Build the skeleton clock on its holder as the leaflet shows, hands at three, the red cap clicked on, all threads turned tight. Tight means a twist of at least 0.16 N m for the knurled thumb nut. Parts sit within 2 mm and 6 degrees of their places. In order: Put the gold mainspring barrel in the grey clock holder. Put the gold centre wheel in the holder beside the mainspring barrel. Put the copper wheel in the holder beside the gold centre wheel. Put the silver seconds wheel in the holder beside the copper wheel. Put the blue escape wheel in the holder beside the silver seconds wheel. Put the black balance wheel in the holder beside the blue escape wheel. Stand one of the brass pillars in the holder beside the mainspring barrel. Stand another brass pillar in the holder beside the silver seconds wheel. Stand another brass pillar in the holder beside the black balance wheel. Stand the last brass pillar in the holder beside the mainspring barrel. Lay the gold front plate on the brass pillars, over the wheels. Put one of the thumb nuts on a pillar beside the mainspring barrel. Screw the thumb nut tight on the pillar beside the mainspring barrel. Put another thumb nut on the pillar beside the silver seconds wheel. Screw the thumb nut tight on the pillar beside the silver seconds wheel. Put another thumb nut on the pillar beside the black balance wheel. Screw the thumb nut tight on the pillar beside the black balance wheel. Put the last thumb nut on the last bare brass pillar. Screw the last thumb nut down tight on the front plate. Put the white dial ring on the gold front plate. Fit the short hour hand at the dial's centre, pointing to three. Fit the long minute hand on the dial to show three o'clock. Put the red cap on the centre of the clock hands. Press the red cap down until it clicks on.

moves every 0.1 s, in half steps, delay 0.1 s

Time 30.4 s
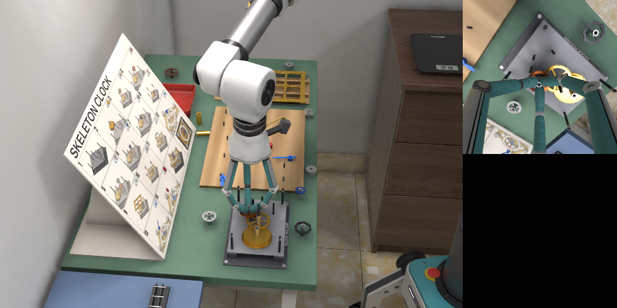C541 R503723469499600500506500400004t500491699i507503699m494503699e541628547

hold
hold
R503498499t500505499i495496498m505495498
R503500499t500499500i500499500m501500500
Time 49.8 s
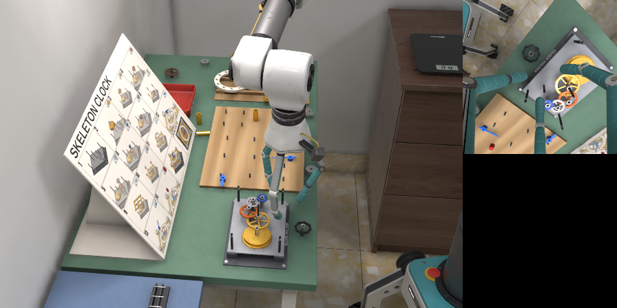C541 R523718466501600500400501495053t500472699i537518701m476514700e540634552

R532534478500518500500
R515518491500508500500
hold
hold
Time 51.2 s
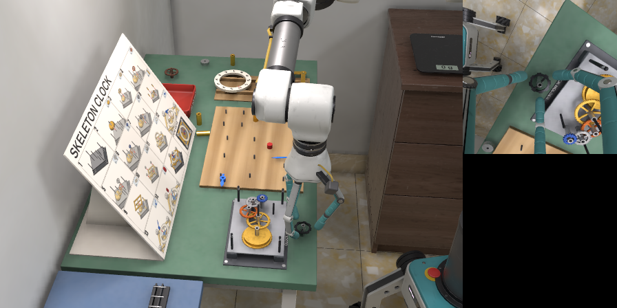C541 R530730462500600500400500510044t500472699i525514700m476514700e540640548

hold
hold
Rt500503500i497499500m502498500
Rt500505500i495498500m504497500
Ri495498500m504497500
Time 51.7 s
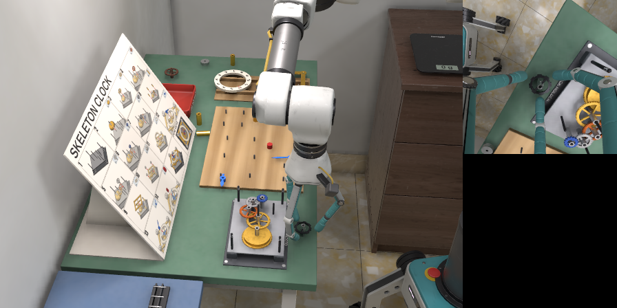C541 R530731461500600500400500510044t500472699i525514700m476514700e540640548

Rt500505500i495497500m505498500
Rt500502499i498498499m502499499
Rt500502499i497498499m503498499
Rt500501500m501499500
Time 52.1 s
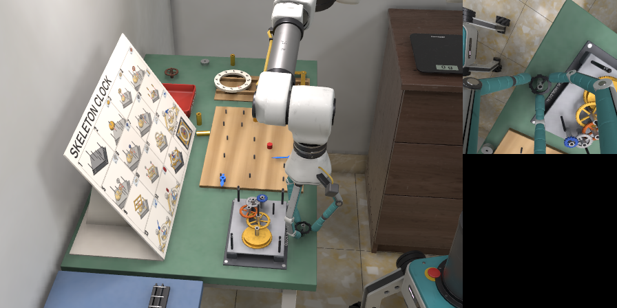C541 R530731461500600500400500510031t500478699i519511700m481511699e540640548

Rt500502500i497499500m502499500
R501496498
R500486500
R497472501500506500500t500501500
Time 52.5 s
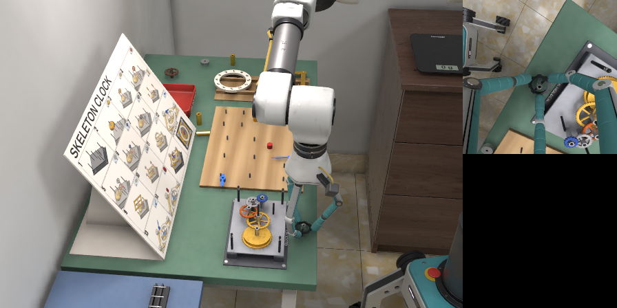C541 R530731461500600500400500510029t500479699i517510699m482510699e540640548

R488454509500522500500
R472438518500540500500e500464519
R455432531500564500500
R442434537500580500500
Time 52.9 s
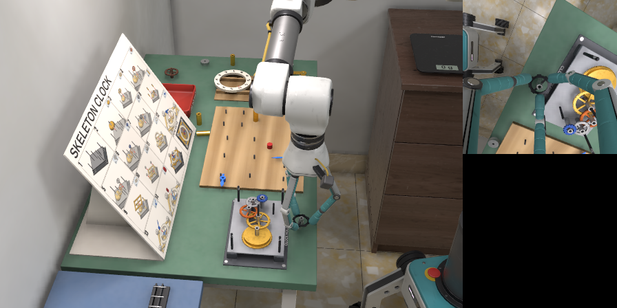C541 R528725463500600500402500519029t500479699i517510699m482510699e540637550

R444446538500582500500i498498499
R450460532500572500500
R465480523502552501500
R477496514502534501500
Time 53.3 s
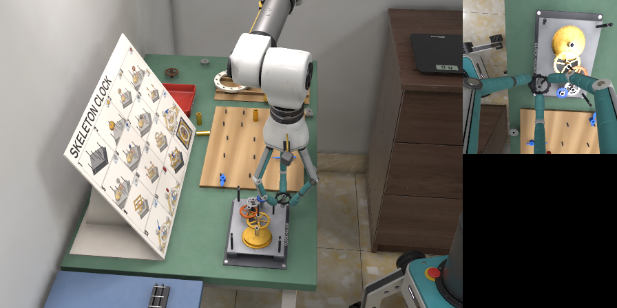C541 R519716469500600500419501559029t500479699i517510699m482510699e540632555

Ri499499500
hold
hold
Ri498499499
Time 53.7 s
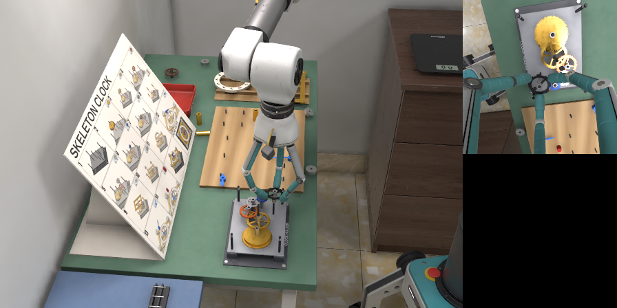C541 R516716471500600500429500570029t500479699i518510699m482510699e540631556

hold
hold
R501500498498500499500
R500502500498500496500
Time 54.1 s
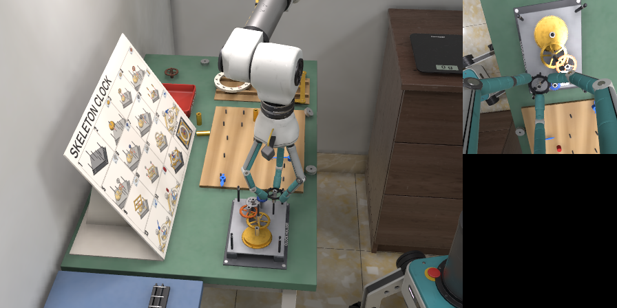C541 R516716471500600500429500570029t500479699i518510699m482510699e540631556

R500504500
R500506500498500496500m502499500
R501506498
R501510498
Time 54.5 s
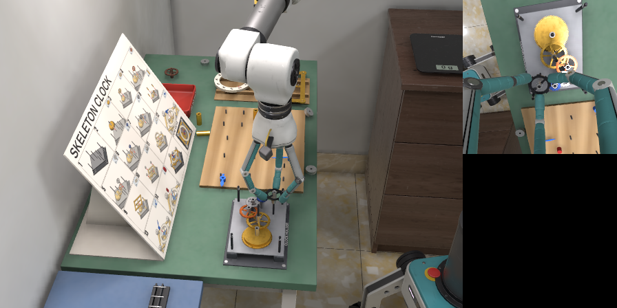C541 R515716471502600499429502570029t500479699i518510699m482510699e540632556

R501512498
R503518499
R503524499m502498499
R503528499
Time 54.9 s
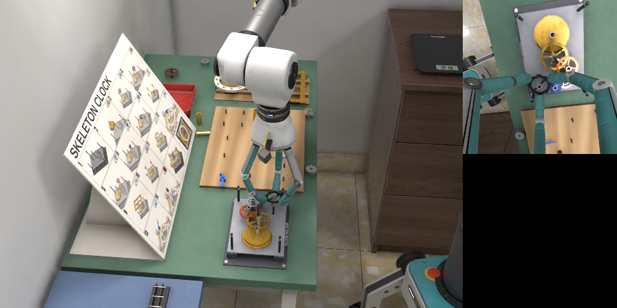C541 R515719471503600498429503570029t500479699i517510699m482510700e540634556

R501528498
R501524498
Rm501500500
hold
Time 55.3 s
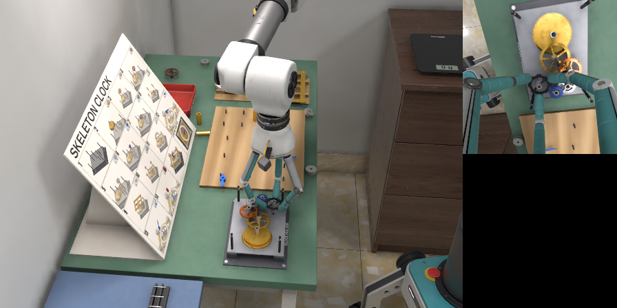C541 R515723471503600499429503570029t500479699i517510699m482510699e540636556

hold
Rm502499499
hold
hold
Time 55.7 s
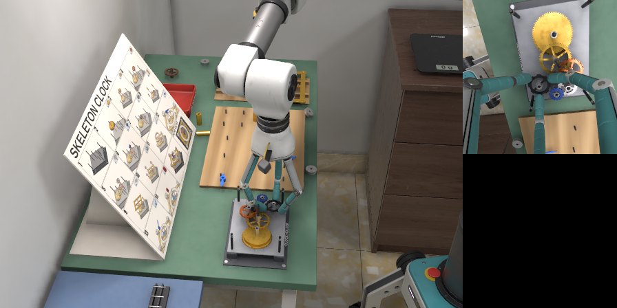C541 R515724471502600498429503570029t500479699i517510699m481510700e540637556

R504500498t500501500i499500500m501500500
Rt500501500i499500500m500500501
Rt500499500i501500500m499501500
R501496498t500498500i502501500m498501500
R501484498t500497500i503501500
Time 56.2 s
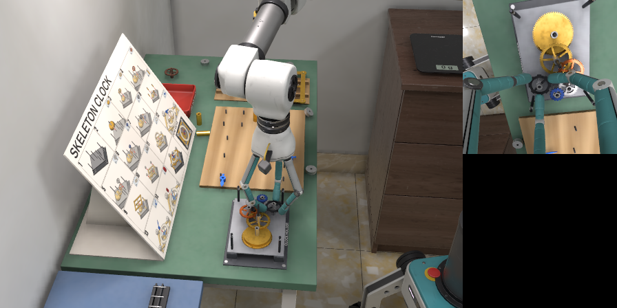C541 R515725471503600498429503570030t500479699i518510699m481511700e540637556

R499470502t500496500i504502500m496502500
R493458519500502500500i503502500m497502500
R480454544500504500500
R462464580502508501500t500499500i501501500
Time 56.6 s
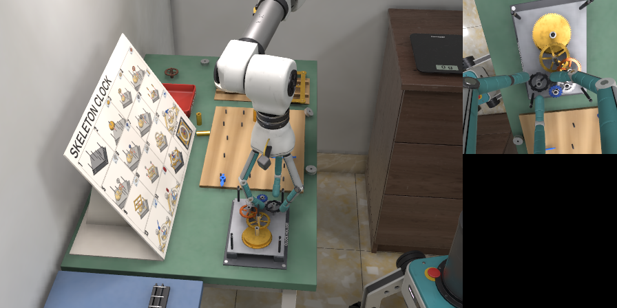C541 R515721471502600498429503570038t500475699i522512699m477513700e540635557

R448478611502510501500e510486583
R437492633502512501500e514494596
R433500644502512501500e520496601
R432502646502514501500
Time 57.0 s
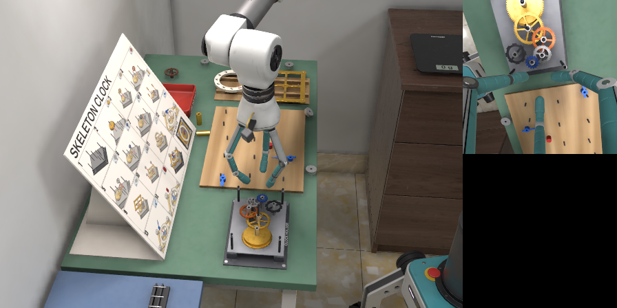C541 R507717487502600499432502573040t500474699i523513699m477513700e541633569

R431504647502514501500
R431504647502514501500
R431506647502514501500
R431506647502512501500
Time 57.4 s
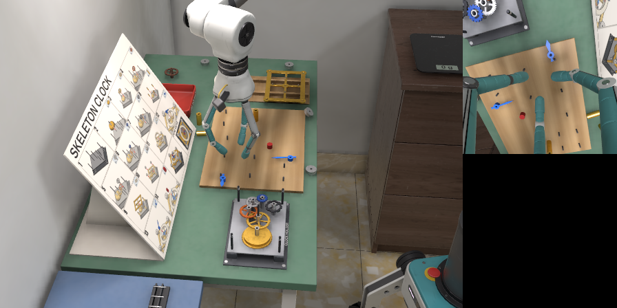C541 R496718511502600499438502579040t500474699i523513699m477513700e545633585

R432504646502512501500
R431504643502512501500
R435504636503512502500
R445508616502512504500
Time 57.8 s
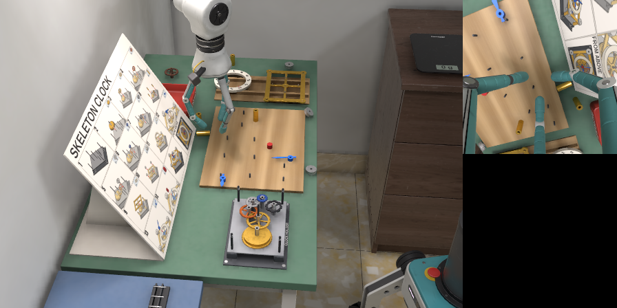C541 R484719536501600499444502583040t500474699i523513699m477513700e549635595

R457510593
R469518566501506503500
R480524544502504501500
R491520523
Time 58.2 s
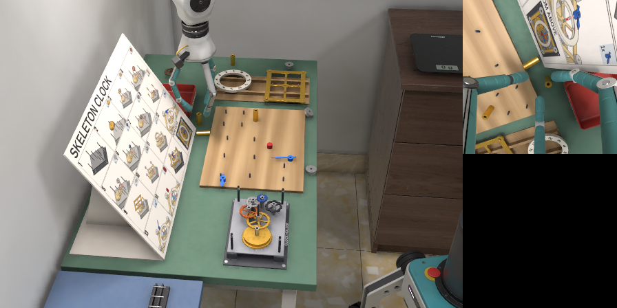C541 R475721553500600499448500586040t500474699i523513699m477513700e551637600

hold
hold
hold
R503506499t500502500i498499500m503499500
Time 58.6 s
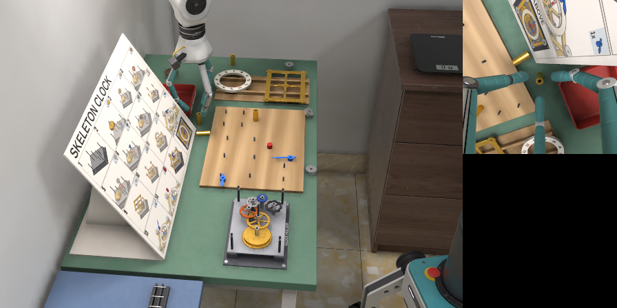C541 R474724556500600500449500586040t500474699i523513699m477513700e551639600

R504514500t500505500i496498500m505497500
R504524500e499510497
R504526500t500505500i496498500m504497500
R504526500t500503499i496497499m505497499
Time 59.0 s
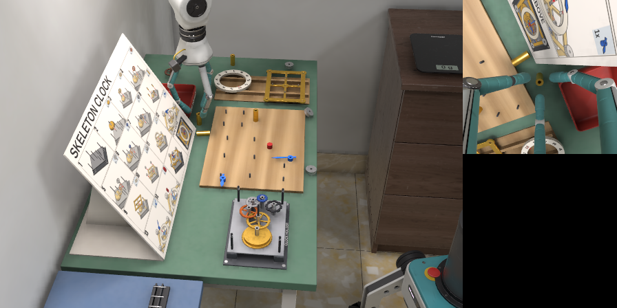C541 R474726556500600500449500586032t500478699i519511699m481511700e551639600

R503520499t500512496i485491495m516491494
Rt500502499i498499499m503498499
Rt500507498i491495497m509495497
Rt500494503i507504503m491505503
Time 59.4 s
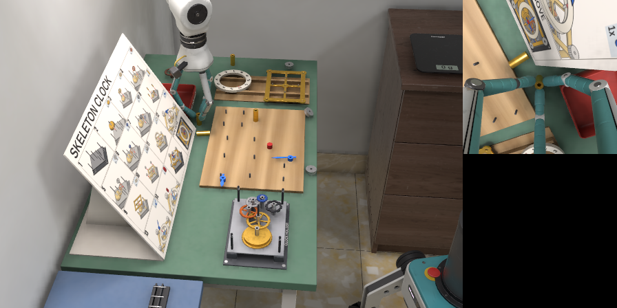C541 R474730557500600500449500586010t500486697i510506697m491505696e551641599

R504498498m493504503
Ri507504503m492505503
hold
Rt500505500i496498500m505497500
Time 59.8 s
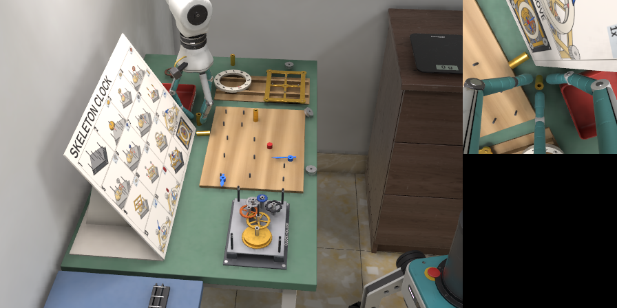C541 R474730557500600500449500586026t500481700i516509700m483509700e551641599

Rt500506500m505497500
Rt500506500i495497500m505497500
Rt500506500i496497500m505497500
Rt500506500i496497500m505497500
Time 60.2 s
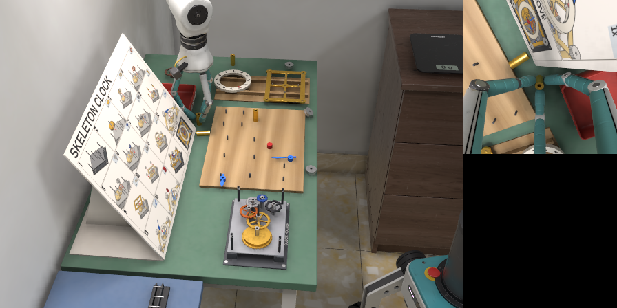C541 R474730557500600500449500586014t500487700i512507700m488507700e551641599

Rt500506500i495497500m505497500
Rt500503499i497498499m503498499
Rt500506497i492495496m508495496
Rt500510495i486492493m513492493
